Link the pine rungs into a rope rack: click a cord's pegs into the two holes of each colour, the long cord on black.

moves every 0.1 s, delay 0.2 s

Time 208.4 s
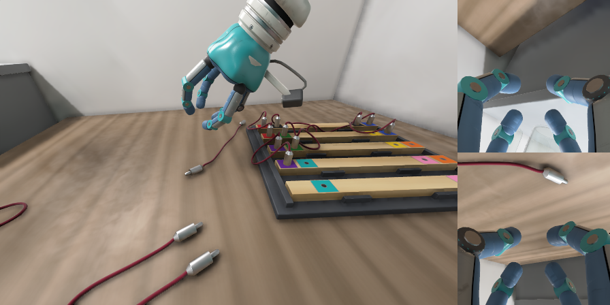C531 R490521319441579517427457447034t500476623i524500623m500524623r476500623e590460301 L379498318474582550521556420034t500524623i524500623m500476623r476500623e359440229 E497532

R503494504500468503500e500550500
R503497503500466504500e488546501
R502507502500466505500
R500517501499468504500
R498527499499473503500
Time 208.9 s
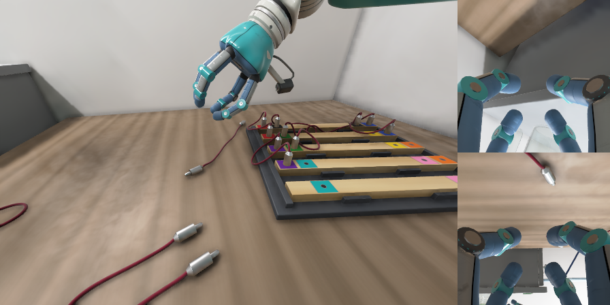C531 R491519321437575481469453417034t500476623i524500623m500524623r476500623e591479301 L379498318474583550521556420034t500524623i524500623m500476623r476500623e359441229 E497532

R496532497500480502500
R497526497500487501500
R498516498500492501500
R499507499
hold
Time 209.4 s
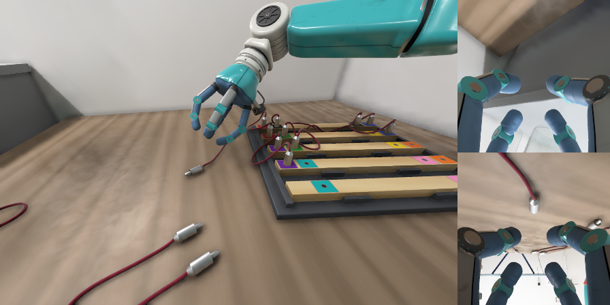C531 R491532320448571453510450414034t500476623i524500623m500524623r476500623e576491302 L379498318474582550521556420034t500524623i524500623m500476623r476500623e359440229 E497532

hold
R500499499
R498503497500501499500
R495507494500502499500
R491513490500503500500
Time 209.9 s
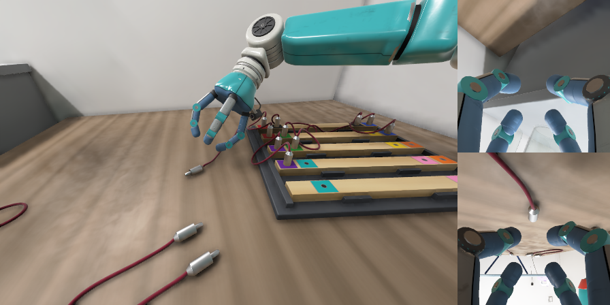C531 R490535320449571451512450414034t500476623i524500623m500524623r476500623e574492301 L379498318474582550521556420034t500524623i524500623m500476623r476500623e359440229 E497532

R489516488500504500500e500508497
R490516489500503500500
R492512491501502500500
R494508494
R496504497
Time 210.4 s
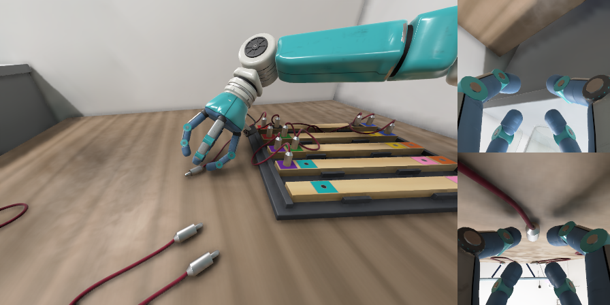C531 R485544315447571454507450414034t500476623i524500623m500524623r476500623e574497300 L379498318474582550521556420034t500524623i524500623m500476623r476500623e359441229 E497532

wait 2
R500500499t500498501
hold
Rt500503501i496500500m500496500r504500500
R501501499t500511500i488500500m500489500r512500500
Rt500512500i488500500m500489500r512500500
R500501499t500505500i493500500m500493500r508500500
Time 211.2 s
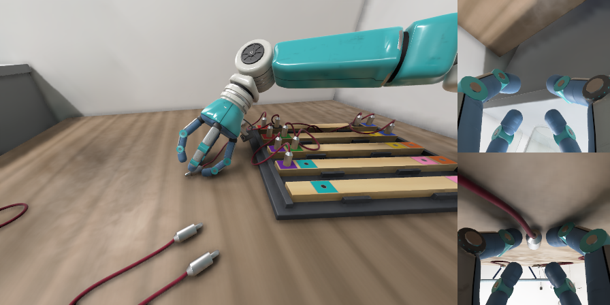C531 R484545314446571455507451413032t500478623i523500623m500523623r477500623e573498300 L379498318474582550521556420034t500524623i524500623m500476623r476500623e359441229 E497532

R500501499t500514491i479500486m500480487r520500487
R500503499t500526478i462500465m500466468r534500468
Rt500533467i457500448m500463455r536500454
R500502500t500531471i458500452m500468463r531500464
Rt500529473m500469465r530500466
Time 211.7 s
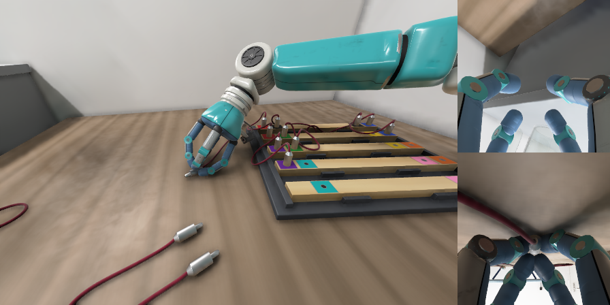C531 R484546314446571455507450413004t500488621i514500622m500505617r496500616e573498299 L379498318474582550521556420034t500524623i524500623m500476623r476500623e359440229 E497532

Ri458500453m500469466
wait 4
R501495499
R501487500
R501472504501500499500
R503461509503500498500e503474508
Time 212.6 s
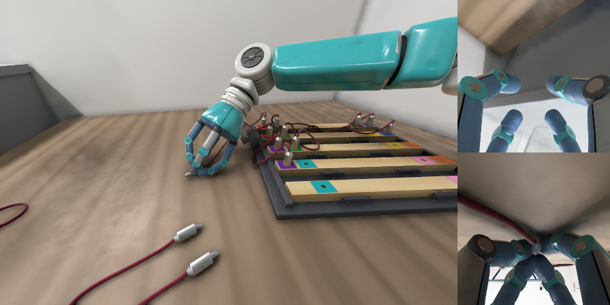C531 R484545314447571455507450413002t500490620i514500622m500505616r497500616e574497300 L379498318474583550521556420034t500524623i524500623m500476623r476500623e359440229 E497532

R508452519506499495500e502463509
R513448529509499493500e498457509
R516445536512499491500
R517444540514500490500
R517444540517501491500
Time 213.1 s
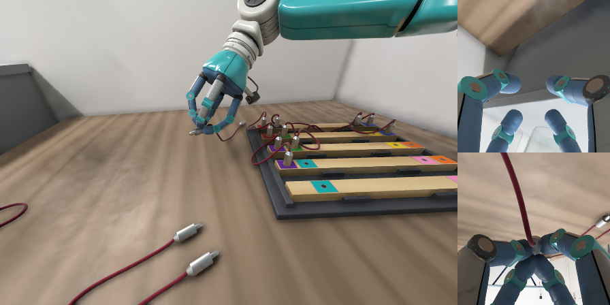C531 R488525323452578461505458410002t500490620i514500622m500505616r497500616e574483303 L379498318474582550521556420034t500524623i524500623m500476623r476500623e359440229 E497532

R518444540521501493500
R519445539523501493500e499457496
R519444540523502493500e498458493
R522444540524502493500e499461492
R526446538523502492500e499466491
